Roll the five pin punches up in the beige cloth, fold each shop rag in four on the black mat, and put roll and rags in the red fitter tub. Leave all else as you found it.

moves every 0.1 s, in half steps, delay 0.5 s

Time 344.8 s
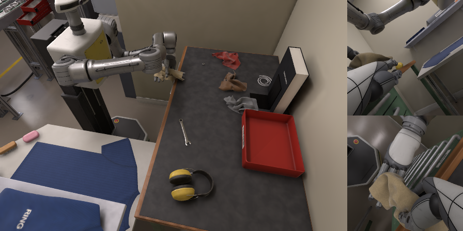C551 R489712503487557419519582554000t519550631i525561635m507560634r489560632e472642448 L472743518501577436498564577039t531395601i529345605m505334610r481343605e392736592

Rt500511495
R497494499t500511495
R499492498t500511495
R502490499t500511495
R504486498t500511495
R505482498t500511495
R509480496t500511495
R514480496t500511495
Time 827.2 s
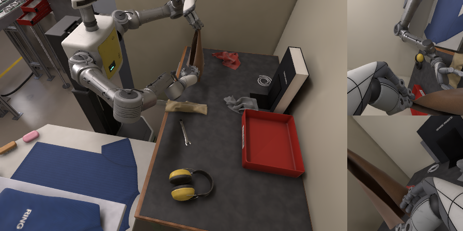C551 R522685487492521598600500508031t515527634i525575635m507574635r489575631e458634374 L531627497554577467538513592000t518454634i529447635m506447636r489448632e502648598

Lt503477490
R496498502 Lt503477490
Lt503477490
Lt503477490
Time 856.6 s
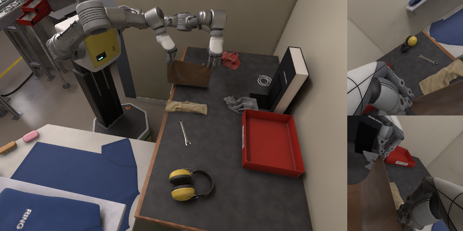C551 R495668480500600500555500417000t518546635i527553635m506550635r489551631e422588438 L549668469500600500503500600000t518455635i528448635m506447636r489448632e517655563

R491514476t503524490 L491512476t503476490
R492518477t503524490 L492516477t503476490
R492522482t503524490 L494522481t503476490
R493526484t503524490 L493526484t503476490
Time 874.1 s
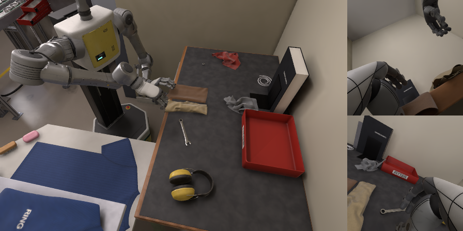C551 R482685419525597504587480455026t515530634i525572635m506572635r489572631e375605391 L493720475585531457472595514077t511495634i525402636m506401635r488401631e443743587

hold
L499496503
hold
hold
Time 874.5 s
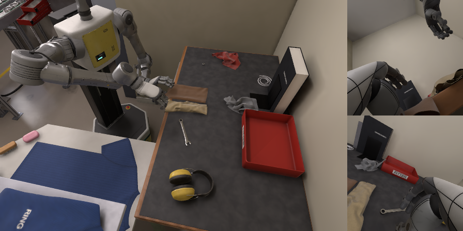C551 R482685419525597504587480455026t515530634i525572635m506572635r489572631e375605391 L492718476585531457472595514079t511496634i525402636m506401635r488401631e442744587

hold
L499500503t500499500i500501500m500502500r500501500
L500502504t501496500i500504500m500504500r500504500
L501502506m500505500r500505500
L500502504t501496500i500505500m500505500r500505500
Lt501496500i500504500m500504500r500504500
L496500502t500497500i500502500m500501500r500506500
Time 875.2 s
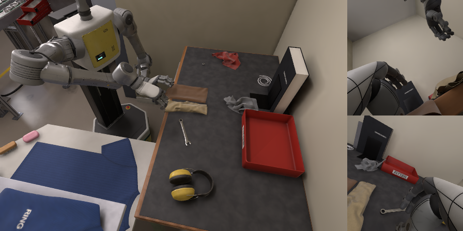C551 R482685419525597504587480455026t515530634i525572635m506572635r489572631e375605391 L491717476585531457472595514079t511496634i525402636m506401635r488401631e441744587

L497500503t500488500i500506500m500503500r500506500
L499502503t500499500i500502500r500502500
L499502503t500497500i500505500m500505500r500503500
Lt500498500i500504500m500505500r500504500
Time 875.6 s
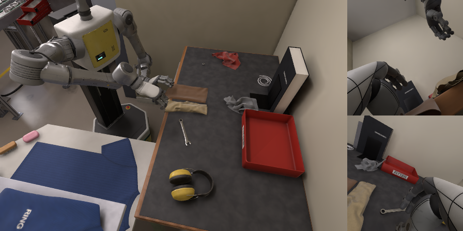C551 R482685419525597504587480455026t515530634i525572635m506572635r489572631e375605391 L492717477585531457472595514069t512492634i525407635m506407635r489406631e441744588

L497500503i500505500m500505500r500505500
Lt501496500i500505500m500505500r500505500
L499502503t501496500i500504500m500505500r500504500
L499502503t501496500i500505500m500505500r500504500
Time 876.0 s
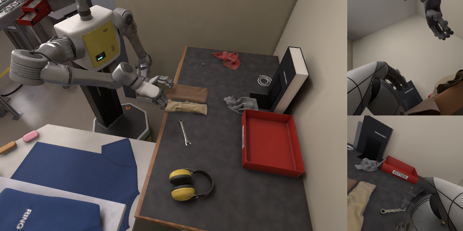C551 R482685419525597504587480455026t515530634i525572635m506572635r489572631e375605391 L491718477585531457472595514059t513486634i525411636m506410635r489411631e441744588

L497502503t501496500i500504500m500504500r500504500
Lt501496500i500505500m500505500r500504500
L498502501t501496500r500504500
L498502501t501496500i500504500m500505500r500504500
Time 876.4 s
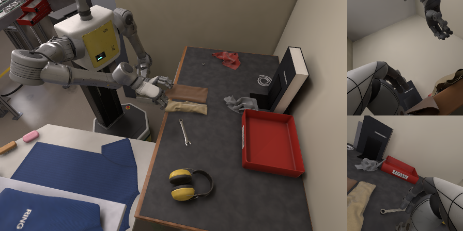C551 R482685419525597504587480455026t515530634i525572635m506572635r489572631e375605391 L491718477585531457472595514050t513483634i525417636m506416635r489417631e441744588

L497502503t501496500i500503500r500504500
Lt501496500i500504500m500504500r500504500
L497500503t501496500i500504500m500504500r500504500
L499502503t501496500i500505500m500505500r500504500
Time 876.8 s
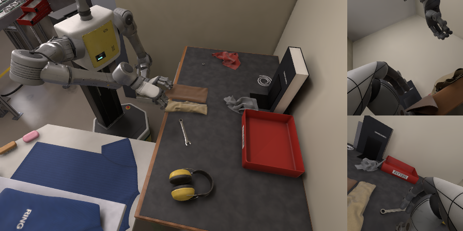C551 R482685419525597504587480455026t515530634i525572635m506572635r489572631e375605391 L491719477585531457472595514040t514478634i525422636m506422635r489421631e441744588

L498502501t501496500i500504500r500504500
L498502501t501496500i500504500m500504500r500504500
L497502503t501496500i500504500m500504500r500504500
L497502503t501496500i500504500m500504500r500504500
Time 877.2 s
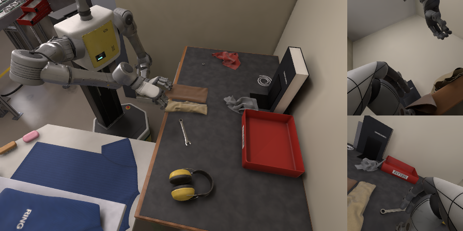C551 R482685419525597504587480455026t515530634i525572635m506572635r489572631e375605391 L491720477585531457472595514031t515474634i525427636m506427635r489426631e441744589

L497502503t501496500i500504500m500504500r500504500
L497502503t501496500i500504500m500504500r500504500
L497504503t501496500i500504500m500504500r500504500
Lt501496500i500505500m500504500r500504500
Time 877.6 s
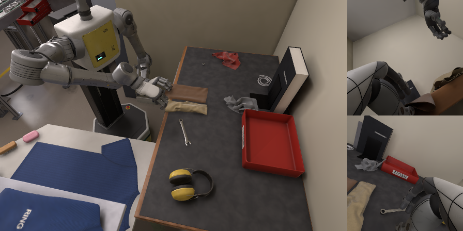C551 R482685419525597504587480455026t515530634i525572635m506572635r489572631e375605391 L490721477585531457472595514021t515469634i525432636m506432635r489431631e441744589

L498502501t501496500i500506500m500505500r500506500
L496502502t501496500i500506500m500505500r500506500
Lt501496500i500506499m500505500r500506500
L499500503t501496500i500507499m500505500r500506500
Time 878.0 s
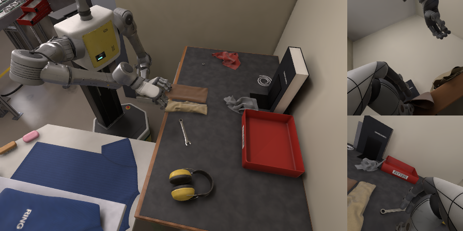C551 R482685419525597504587480455026t515530634i525572635m506572635r489572631e375605391 L490721478585531457472595514011t516464634i525437636m506437635r489436632e440744589

Lt501495500m500505500r500505500
Lt501494500m500506499
Lt501494498i499503499m500503498
Lt502483495i497509497m500507497
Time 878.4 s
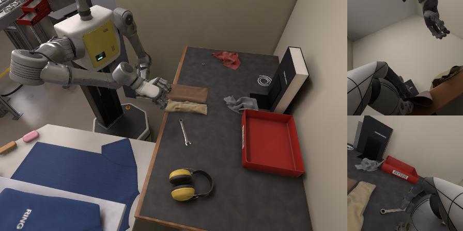C551 R482685419525597504587480455026t515530634i525572635m506572635r489572631e375605391 L490722477585531457472595514001t517460634i525443636m506442635r489443632e440744589

Lt503474490i496514494m499510495
Lt504470488i495517493m499511495
Lt504470487
Lt504470487
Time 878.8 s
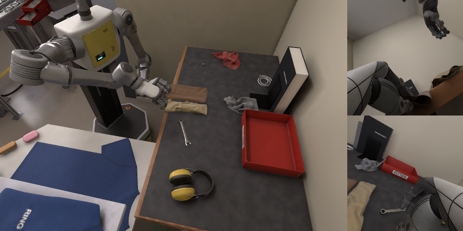C551 R482685419525597504587480455026t515530634i525572635m506572635r489572631e375605391 L490722478585531457472595514000t517460636i526446636m506445637r489448632e440744589

Lt504470488i493514494
Lt503471488
Lt503471488
Lt504471488
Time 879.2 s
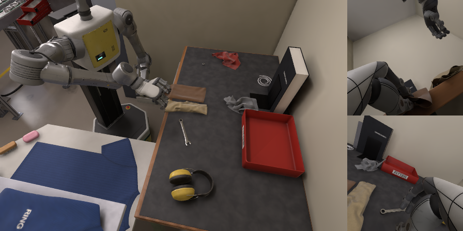C551 R482685419525597504587480455026t515530634i525572635m506572635r489572631e375605391 L490722478585531457472595514000t517459635i528447635m506446636r489448632e440744589

L501494502501500502500t504471488
L501488502502500505500t504471488
L503482501502498510500t504471488
L505478502502498514500t504471488
L507472501504500518500t504471487
L509464500503500521500t504471487
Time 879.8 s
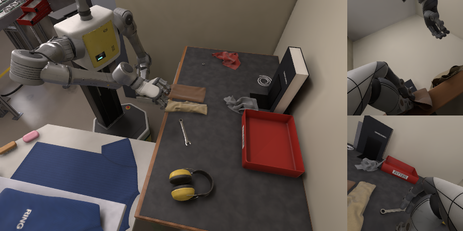C551 R482685419525597504587480455026t515530634i525572635m506572635r489572631e375605391 L490722478585531457472595514000t517458635i528448635m506446637r489448632e440744589

L513460500505500524500t504471488e499506463
L515460500505500526500t503471488e523500459
L517462499505500526500t503471488e539494456
L519464498505498526500t504471488e548490452
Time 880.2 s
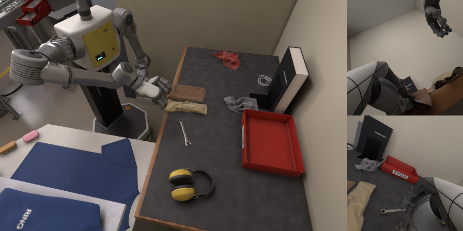C551 R482685419525597504587480455026t515530634i525572635m506572635r489572631e375605391 L491719477582540459464592516000t517458635i528448635m506446637r489448632e436745586

L521466497505498526500t504471488e556486448
L521466497505500526500t503471488e561482450
L523468496505500526500t503471487e565476450
L527470496505498526500t503471487e567472450
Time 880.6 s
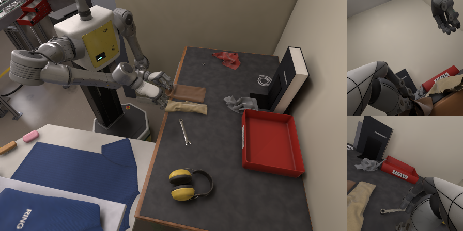C551 R482685419525597504587480455026t515530634i525572635m506572635r489572631e375605391 L494712477573556460447583519000t517458635i528448635m506445637r489448632e439745578

L530470497505498526500t503471487e557470447
L530472497505500526500t503471488e554470449
L531476495505500526500t503471488e560464457
L533480496505500526500t503471488e554464460
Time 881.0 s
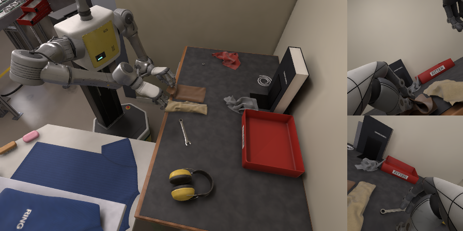C551 R482685419525597504587480455026t515530634i525572635m506572635r489572631e375605391 L498705476560570462432570522000t517458635i528448635m506445637r489448632e452741568

L536482497505498526500t503471487e538468458
L535484495505498526500t503471487
L535486495505500526500t503471487e534468463
L538488496505500524500t503471487e547462478
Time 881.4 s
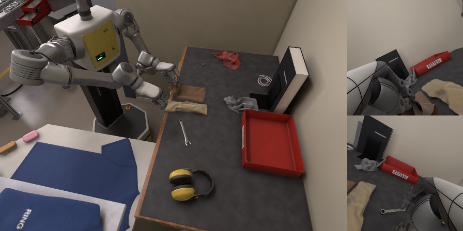C551 R482685419525597504587480455026t515530634i525572635m506572635r489572631e375605391 L504701475545582465420554525000t517458635i528448635m506445637r489448632e464734558

L540488495505500524500t503471487e545460484
L538492496504500523500t503471487e532466479
L536496497505500520500t503471487
L535502495505500520500t503471487
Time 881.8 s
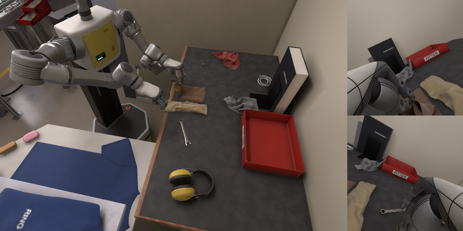C551 R482685419525597504587479455026t515530634i525572635m506572635r489572631e375605391 L511698473527591469410536526000t517457635i528448635m506445637r489448632e472728550

L537504494504500518500t503471487
L537510494504498518500t503472487
L535512495503498516500t503472487
L533514496502500514500t503472488
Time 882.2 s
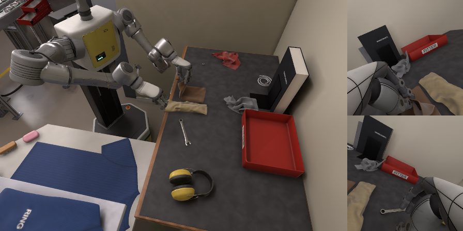C551 R483685419525597504587480455026t515530634i525572635m506572635r489572631e375605391 L519697472510596473406518528000t517457635i528448635m506445637r489448632e479721546

L531514497501500513500t503471488
L530516497501500513500t503471488
L528518498503500512500t503471488
L528520498503500512500t503471488
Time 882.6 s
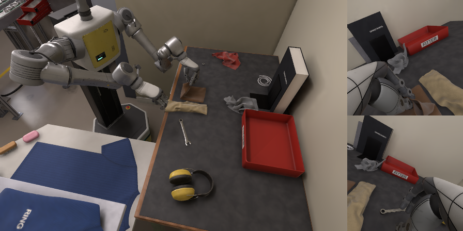C551 R482685419525597504587479455026t515530634i525572635m506572635r489572631e375605391 L527699470495597476404502528000t517457635i528448635m506445637r489448632e482717542

L525524497501498513500t503472487
L523526498501498511500t503472487
L519524498502500508500t503472487
L515520500502500508500t503472488
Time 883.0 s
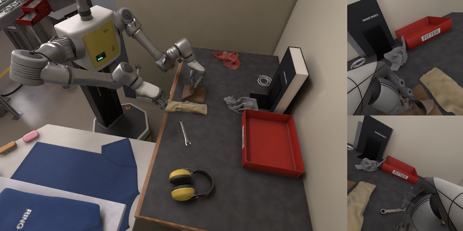C551 R482685419525597504587479455026t515530634i525572635m506572635r489572631e375605391 L533703469485596478404491528000t517457635i528448635m506445637r489448632e485714540

L511516499501500506500t503471488
L509514500500500504500t503471488
L504508500t503471488
Lt503472488
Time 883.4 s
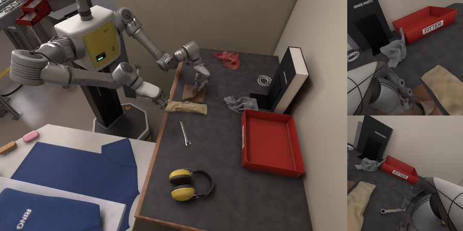C551 R482685419525597504587480455026t515530634i525572635m506572635r489572631e375605391 L538708468476595480406482527000t517457635i528448635m506445637r489448632e486712539

Lt503472487
Lt503472487
L499498503t503472488
Lt503472488
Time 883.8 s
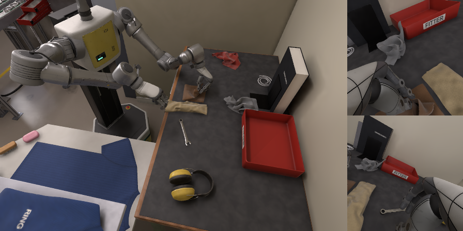C551 R482685419525597504587480455026t515530634i525572635m506572635r489572631e374605391 L541712467471594481407477527000t517457635i529448635m506445637r489448632e486711539

Lt503472488
L499496503t503472488
Lt503472488
Lt503472488
Lt503472488
Lt503472488
Lt503472488
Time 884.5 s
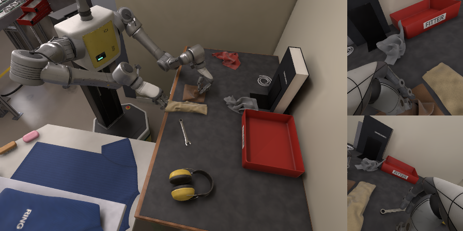C551 R482685419525597504587480455026t515530634i525572635m506572635r489572631e374605391 L541712467472594481407477527000t517457635i528448635m506445637r489448632e486711539

L504500500t502481492i494508496m500505496r500496500
L509502500t501490497i496502499m500502497
L509500500t500501500i498495500m500496499r500492500
L509500500t500499500i498499499m500499499r500497500
L507500501t500502500i498495499m500496499r500495500
L506498499t500501500i498498499m500498499r500499500
L506498499t499505500i498494499m500495500r500495500
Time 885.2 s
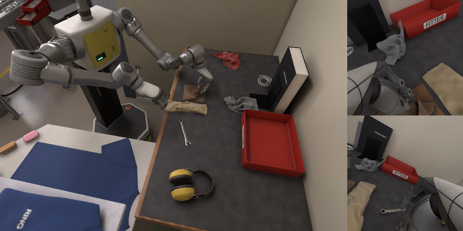C551 R482685419525597504587480455026t515530634i525572635m506572635r489572631e374605391 L542712467472594481407477527000t517457635i527446636m506445636r489447632e487711539

L506500499t500502500i500498500m500498500r500498500
L507500501t499504500i501496501m500496501r500495500
L507498501i501499501m500498500r500498500
L507498501t499505499i500496500m500495500r500495500
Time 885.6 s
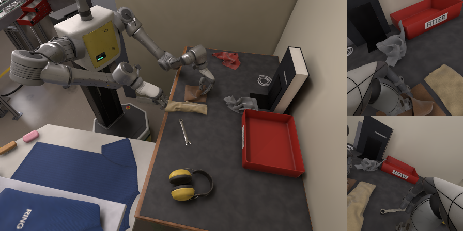C551 R482685419525597504587480455026t515530634i525572635m506572635r489572631e374605391 L544713467471594481407477527000t517458635i525441635m506441635r489441632e487710539

L506500499t500501500i500499500m500499500r500499500
L506500499t499504500i500496500m500496500r500496500
L507500501t500502500i500498500m500498500r500498500
L507498501t499505500i500495500m500495500r500495500
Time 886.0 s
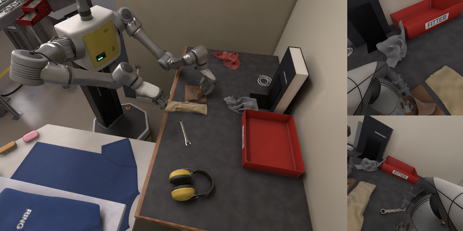C551 R482685419525597504587480455026t515530634i525572635m506572635r489572631e374605391 L546713466471594481407477527008t517461635i525437635m506437635r489437632e488709539

L507498501t499507500i500493500m500493500r500493500
L511498499t498510500i500490500m500490500r500490500
L514498498t498511500i500489500m500489500r500489500
L519496498500500500500t499509500i500491500m500491500r500491500
